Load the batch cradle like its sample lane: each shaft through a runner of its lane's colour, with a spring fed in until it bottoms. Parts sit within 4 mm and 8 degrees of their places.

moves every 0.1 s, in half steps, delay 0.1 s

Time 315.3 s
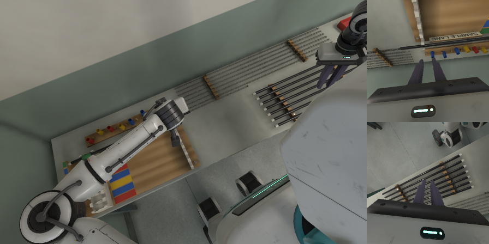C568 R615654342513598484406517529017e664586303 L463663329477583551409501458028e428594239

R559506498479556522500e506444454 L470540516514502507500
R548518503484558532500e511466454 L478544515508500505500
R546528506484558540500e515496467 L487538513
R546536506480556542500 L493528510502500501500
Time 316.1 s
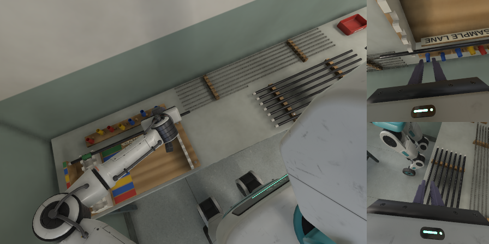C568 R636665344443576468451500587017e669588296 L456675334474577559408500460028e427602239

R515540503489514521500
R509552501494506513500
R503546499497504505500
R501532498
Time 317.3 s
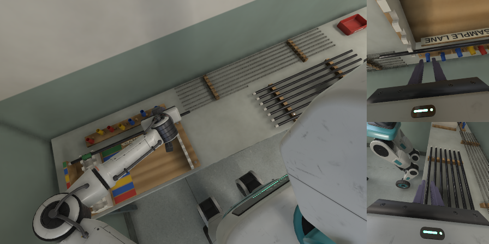C568 R639679345430564469460499591017e667601303 L456677335474577559408500460028e427603240

R502530501 L492528516
R500524500 L493524514500502500500
R500518500 L495522511
R500510500 L495518508
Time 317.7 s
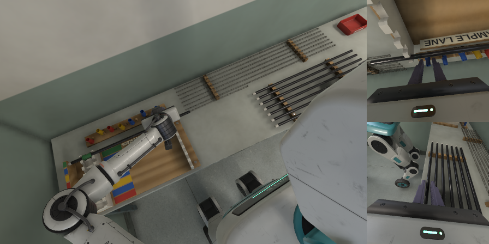C568 R640685345430564469459500591017e666605304 L454682338475577559408500460028e428606242

L496514507
L499506504
hold
hold
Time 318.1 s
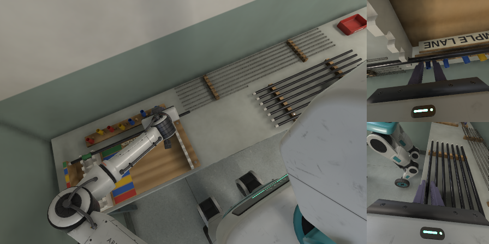C568 R640686345430564469459500591017e666605304 L454685339475577559408500461028e429608243

hold
R500500500500500500483 L499500502500500500484
hold
L500500500
hold
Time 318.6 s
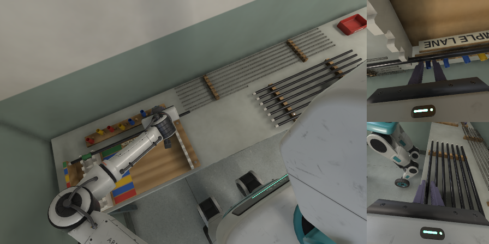C568 R640686345430564469459500591011e666605304 L454685340475577559408500461028e429608243

hold
hold
R500488500 L500490500e501486503
R500466500 L500470500
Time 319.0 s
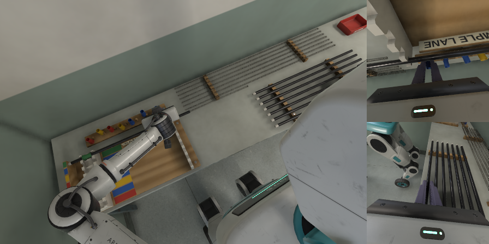C568 R640685345430564469459500591011e666604304 L454684340475577559408500460016e429606243

R496444499 L499450497
R487426501 L493438493496504502500
R462432506 L482446483487510506500
R422456513 L468466469476520508500
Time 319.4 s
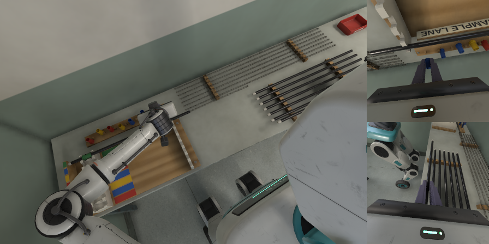C568 R636671346430565469459499591011e668596300 L452672338475579557407496464016e427599240

R393480518 L453480455465528513500
R380494519 L442480443459534516500e493456471
R376500521 L435476436455538518500e496456476
R375502523 L431476433452542519500
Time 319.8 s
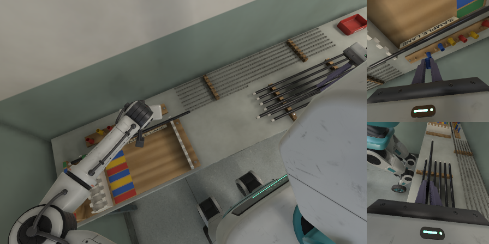C568 R610669350430565469459500591011e667598301 L440667326477590537403479492016e426590233

R373502522 L430478432449542519500
R374500520 L428478431449542519500
R375500519500502500500 L426482430451542520500
R375500511 L425490432451542520500e507484504
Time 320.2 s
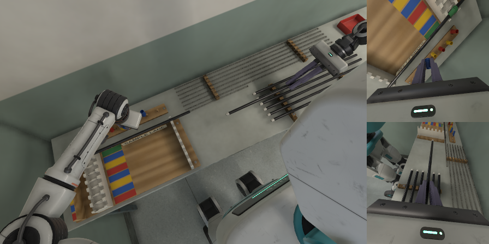C568 R582669354430565469459500591011e662611309 L424662310472595510411470533016e426586231

R374500499 L424498433450542522500e508488510
R375498483499502502500 L424502433450544522500e506492509
R379498466499504502500 L427504436454542520500e502496504
R385498453502504501500 L431502441457538518500e500498500
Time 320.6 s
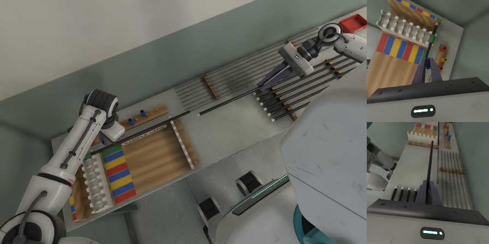C568 R554669351430565470461501592011e654622317 L407663295457589486432478570016e427584232

R388498445502504501500 L437502447460534517500
R387498443 L444502454464530515500
R389498444498502499500 L453504462470526514500e493516493
R391498443498504499500 L462502470476520511500e490520489
